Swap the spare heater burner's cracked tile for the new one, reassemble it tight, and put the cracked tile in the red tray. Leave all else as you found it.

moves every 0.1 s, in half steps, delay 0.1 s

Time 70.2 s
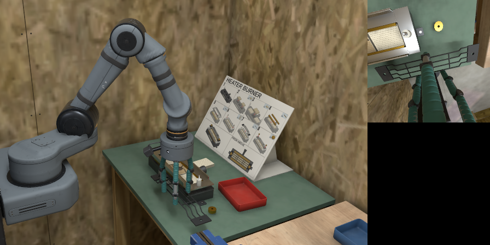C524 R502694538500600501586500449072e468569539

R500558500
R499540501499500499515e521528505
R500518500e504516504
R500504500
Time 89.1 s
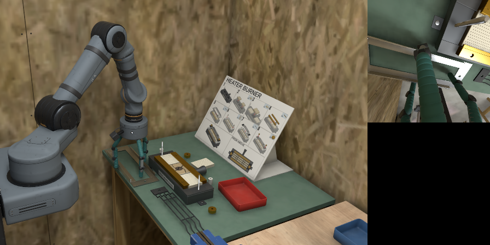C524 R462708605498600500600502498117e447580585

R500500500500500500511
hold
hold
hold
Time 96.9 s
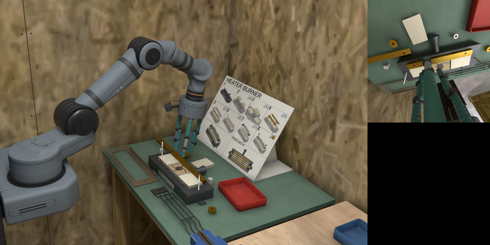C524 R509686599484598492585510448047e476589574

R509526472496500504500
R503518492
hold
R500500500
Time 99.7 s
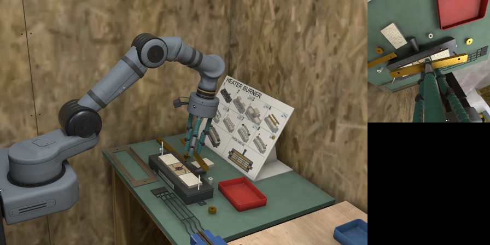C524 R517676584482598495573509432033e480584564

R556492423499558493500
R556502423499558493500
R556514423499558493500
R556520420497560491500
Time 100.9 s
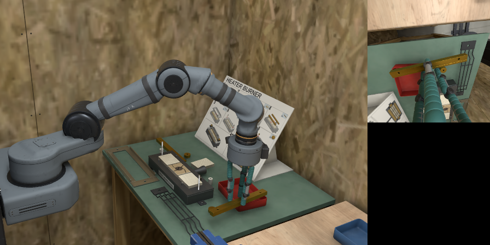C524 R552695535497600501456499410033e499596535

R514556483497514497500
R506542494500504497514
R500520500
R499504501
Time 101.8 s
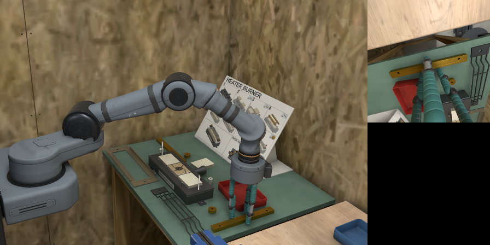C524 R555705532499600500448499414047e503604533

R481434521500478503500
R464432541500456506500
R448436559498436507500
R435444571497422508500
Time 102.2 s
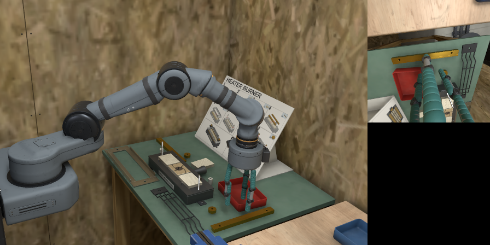C524 R551693536498600500463499407064e498595535

R430454577496414507500
R428464578494410508500e447462560
R425472581493408510500e444470563
R425478581491408508500
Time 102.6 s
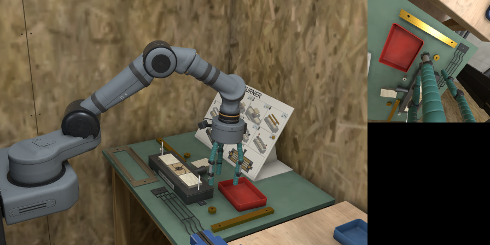C524 R537682551495600494524496403075e487584546

R427484583491406506500
R425492584491406506500
R427506583490408504500
R431520581490410501500
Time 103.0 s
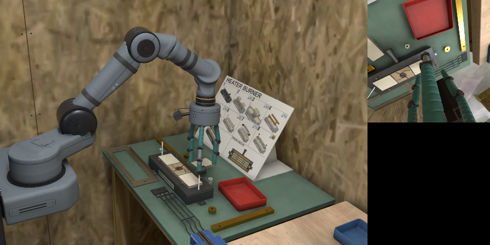C524 R521679569499599486581493441075e473578559

R443538567492426500500
R457552550496446499500
R478552527497470500500
R493542510500488500500
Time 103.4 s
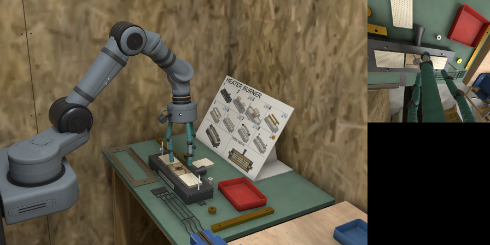C524 R508686583509598482599490494075e463577570

R499524501
hold
hold
hold
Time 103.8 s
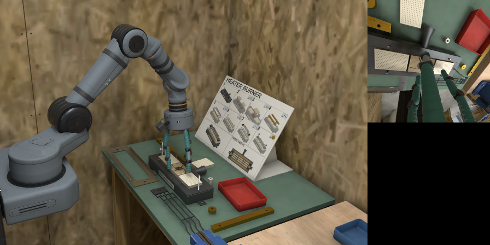C524 R507692584510598482600490500075e464580572

hold
hold
hold
R500504500
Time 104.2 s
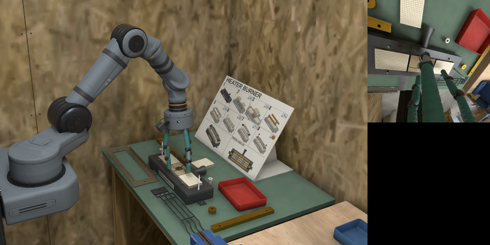C524 R507692584510598482600490499076e464579572

R500510503499500501500
R499514501
R500514500500500500485
R500510500
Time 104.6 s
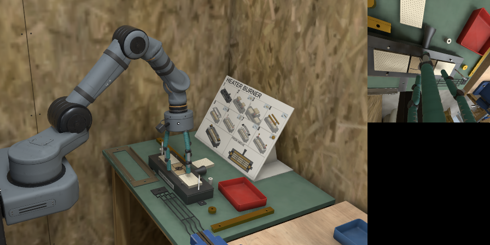C524 R507694584509598481600491500075e465581573

hold
hold
hold
hold
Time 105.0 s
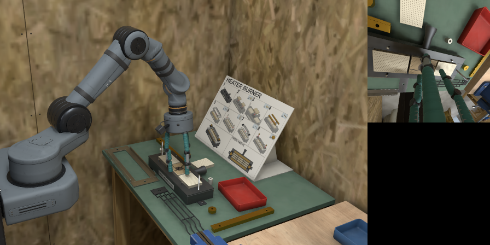C524 R507695584509598482600491499063e465581573

R501500501500500500495
hold
hold
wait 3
R503484500
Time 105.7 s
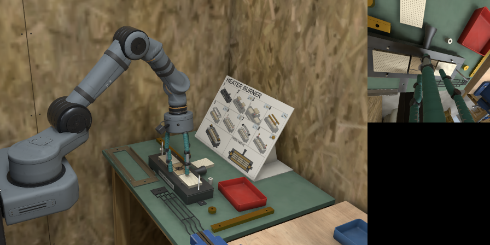C524 R507695584509598481600491499063e465581573

R507466502500496500500
R531462506501488499500
R556470512500482500500
R583484519500474500500
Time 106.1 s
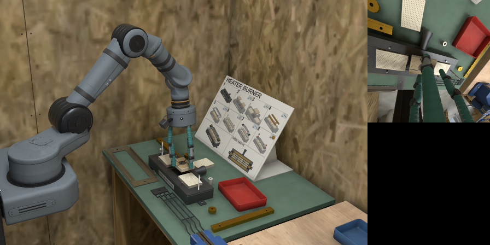C524 R511689585510598482599490505063e465579572

R600494522500468500500
R607504524500464500500
R607512524503464500500
R604528524504466499500
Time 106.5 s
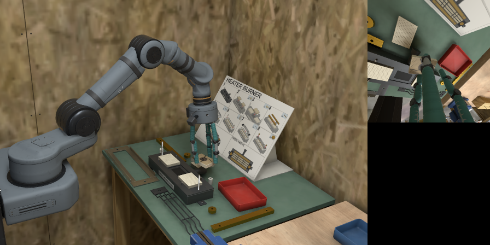C524 R532688591513598484595492529063e477587572

R597540522503468497500
R573554518503476497500
R548562512503484497500
R524556507
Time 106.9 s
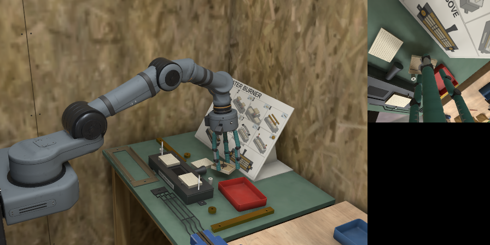C524 R550698595515598488588492547063e491605572

R507540504
R501522501
hold
hold
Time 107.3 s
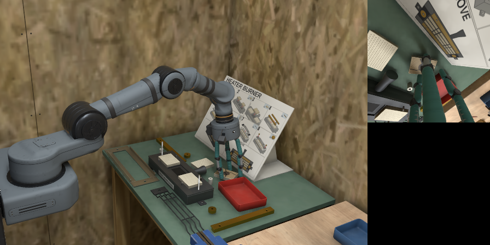C524 R552704595516598489587491549063e494611572

hold
hold
R499504499500500500512
hold
R500504500
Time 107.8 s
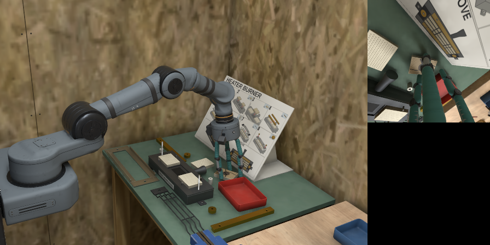C524 R552705595516598489587491549068e494611572

hold
hold
hold
R497488500500502500500
R494466500500508500500
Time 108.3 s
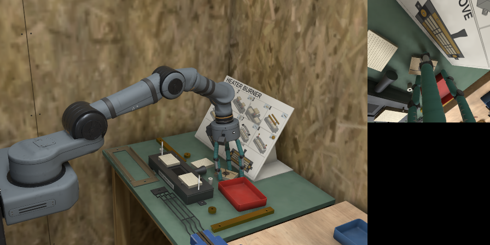C524 R552705595516598489587491549075e494611572

R484452501501528504500
R467454504503560509500
R453466506504586510500
R449476511506600511500
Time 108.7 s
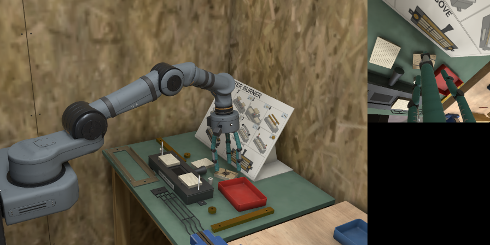C524 R548696596511599487596493528075e493609573

R452484514507604510500
R456490515510606510500e499514501
R459496521511606509500e489500500
R466498525511602506500
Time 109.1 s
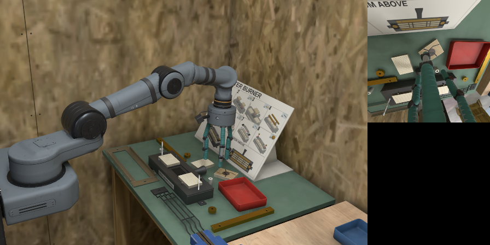C524 R538692598495599491588500453075e492612573

R471500528511602503500
R477502528513604499500
R481504532513604496500e446488505
R487506535511604494500e442502509
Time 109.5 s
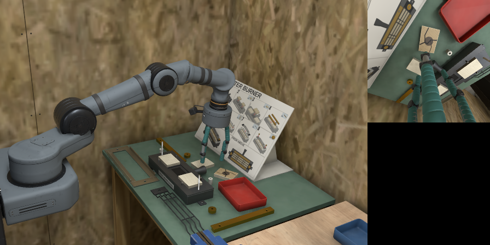C524 R532692604491599506530508405075e486608573

R494510537507604493500
R499514540506606492500
R504516538506596489500
R505520537504586490500
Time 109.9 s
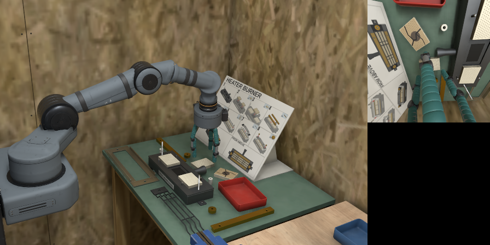C524 R530695612505599514454515412075e474610576

R505526528503564492500
R505532514500534494500
R503526503500514497500
R501512501
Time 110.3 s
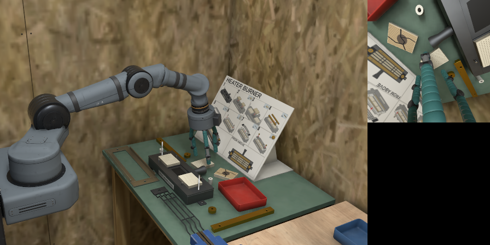C524 R531700618517598511421520443075e468615581

hold
hold
hold
hold
R499504499
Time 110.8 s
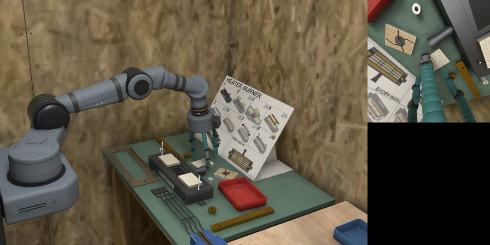C524 R531702618517598511420521444075e468616581

R497510500501500501500
R497514500
R501512499500500500485
R500510500
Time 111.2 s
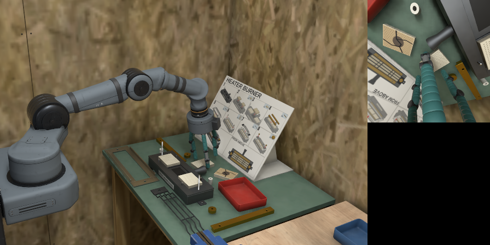C524 R530703618517598512420521444075e468617581

hold
hold
hold
hold
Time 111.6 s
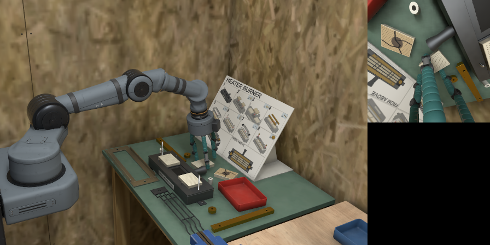C524 R530705618517598512420521444064e468618581

hold
R500500500500500500507
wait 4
R500478500e500492500
R499456499500498500500e499482499
R496446496500494500500
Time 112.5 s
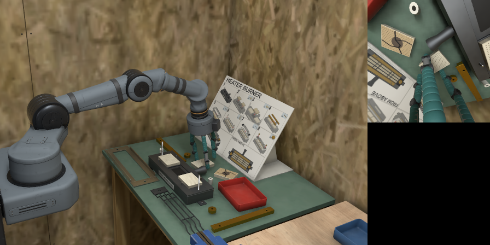C524 R530703618517598512420521444063e468617581

R489450491500486500500
R478460480499468501500
R468468470499452501500
R459476464500442500500
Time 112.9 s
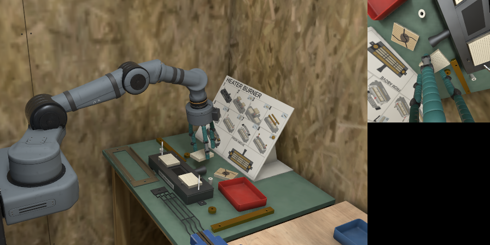C524 R528693616516598514428521434063e465610578

R457482461499438501500
R457486461499436501500
R458490460499436501500
R458492460499438501500
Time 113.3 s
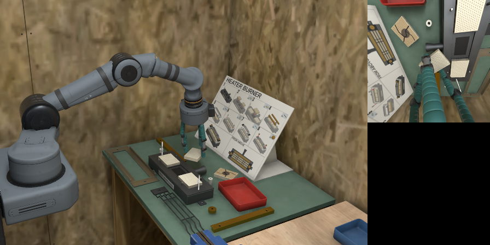C524 R519688608509598519464521409063e460601571

R455494460499438501500
R455498460499436501500e493488479
R458502460499436501500
R461506463499440501500
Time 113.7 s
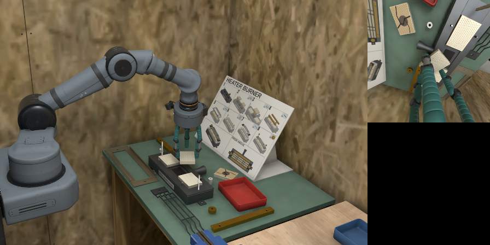C524 R510687599499598521509521403063e457596565

R464512466499448501500
R475520474497462503500
R486524486499478501500
R494518494
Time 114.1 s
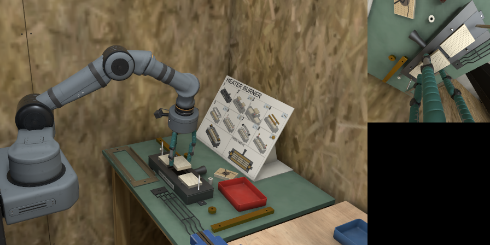C524 R503689592491598519545521413063e457594562

R497508500500498500500
R500500500
hold
hold
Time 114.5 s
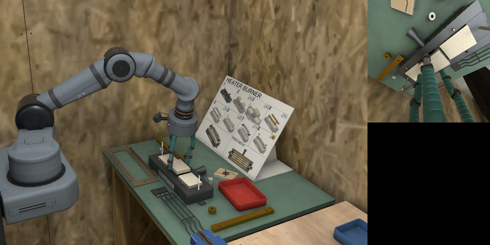C524 R502692591490598518548521415063e457595562

hold
hold
R501502501
R504506501
R504510501501500501500
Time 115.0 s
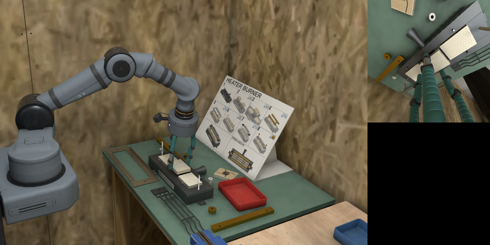C524 R502692591490598518548521415063e457595562

R501512501
R500512500
R500510500
R500508500
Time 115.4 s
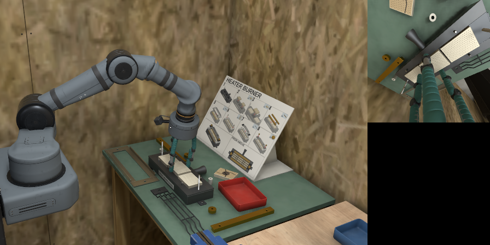C524 R503694591489598519548522415063e459597562

R500510500
hold
hold
hold
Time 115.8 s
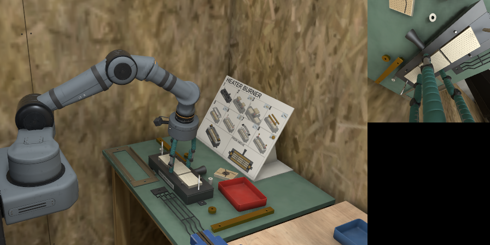C524 R503695591490598519548522415064e459597562

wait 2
R500500500
R497494500
hold
R500500500
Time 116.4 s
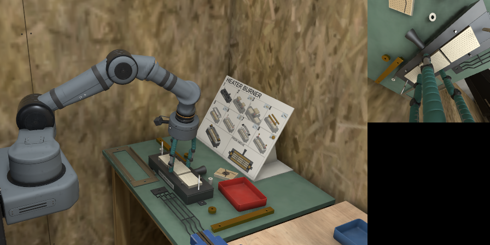C524 R503694591489598519548522415063e459597562

R500506500
R501506501
R500506500
R500504500
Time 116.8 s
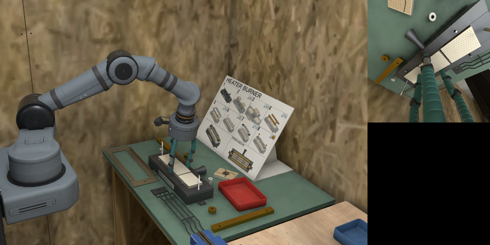C524 R503695591489598519548522415063e459597563

R500504500
hold
hold
hold
hold
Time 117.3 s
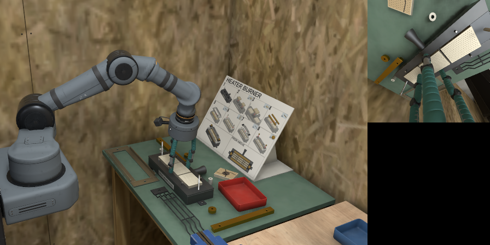C524 R503695591489598519548522415063e459598563

R500504500500500500512
hold
hold
hold
hold
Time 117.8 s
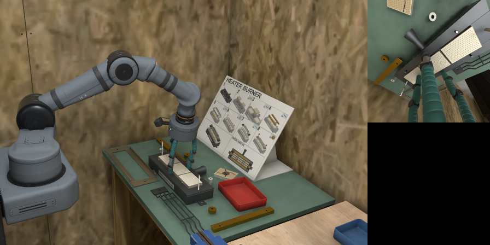C524 R503696591489598519548522415075e459598563

hold
R501488499
R503466497500502500500
R514448483499508499472
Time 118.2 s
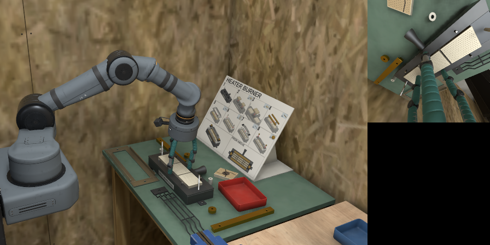C524 R503695591489598519548522415076e459597563

R530442462496518499500
R547446443494528497500
R560458430493536498500e522494471
R569470422492540500500
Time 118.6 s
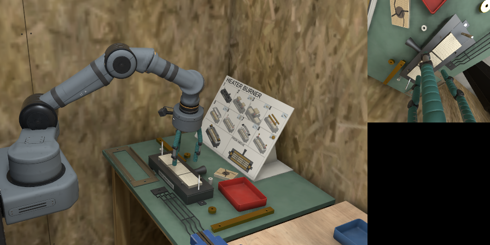C524 R509684584493598517537519409076e459591559

R572482419492540500500
R572490419493540498500
R569496419493540498500
R570500417490542498500
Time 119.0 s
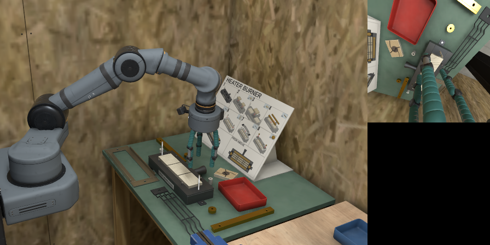C524 R524679568498599513509513401063e468592552

R572508419490542501500
R570516420492540500500
R569522419492540500500e563540464
R565530423493538501500e564548463
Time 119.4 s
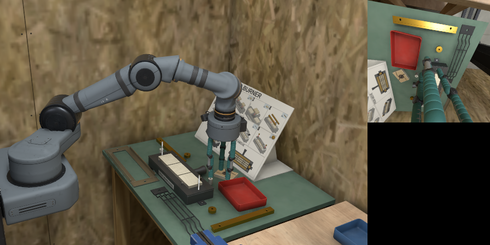C524 R539680550500600506478506403047e481597545

R563544427493536501500
R555558438494530500500
R539568457497522500500
R522566476497512500500
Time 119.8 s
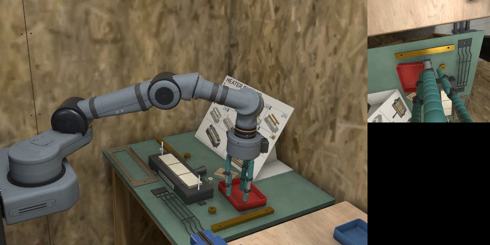C524 R553689535499600501453500412048e495607537

R509552492
R501532501500500497500
R500514503
hold
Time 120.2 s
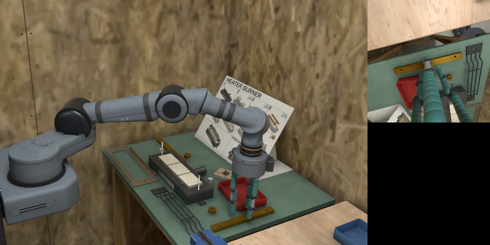C524 R555700531498600500448499415048e499615535

hold
hold
hold
R500508500
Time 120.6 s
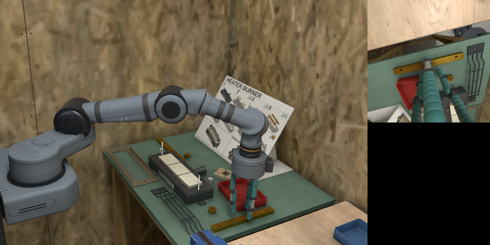C524 R555701532499600500448500415048e498615535

R501516499
R501520499
R500520500500500500460
R500516500500500500460
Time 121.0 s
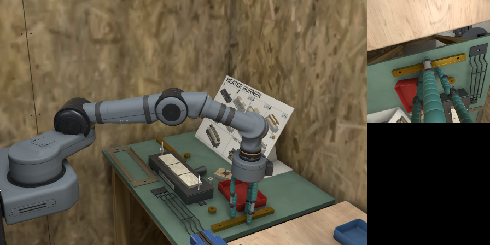C524 R556704531499600500448499415048e499617535

R500508500500500500460
R500504500500500500460
R500502500500500500464
hold
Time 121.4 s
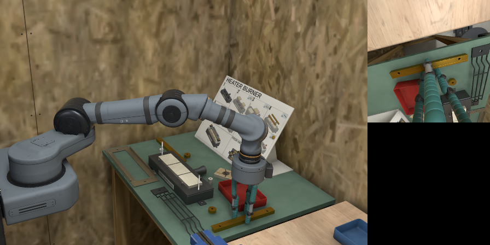C524 R556706531499600500448499415034e499618535

hold
hold
hold
hold
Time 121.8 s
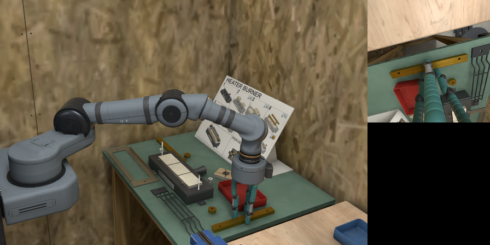C524 R556706531499600500448499415033e499618535

R500480500
R497458503500498500500
R487442518500486500500e480466514
R473436535500474500500
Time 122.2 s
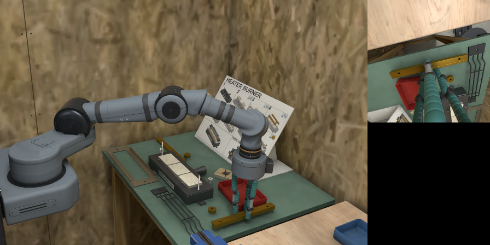C524 R555700532499600500450500414033e498615535

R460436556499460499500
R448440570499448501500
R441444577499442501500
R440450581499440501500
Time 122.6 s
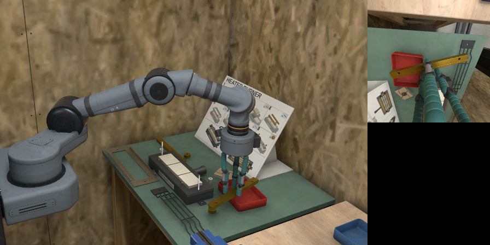C524 R546687544500600500480500402033e489605543

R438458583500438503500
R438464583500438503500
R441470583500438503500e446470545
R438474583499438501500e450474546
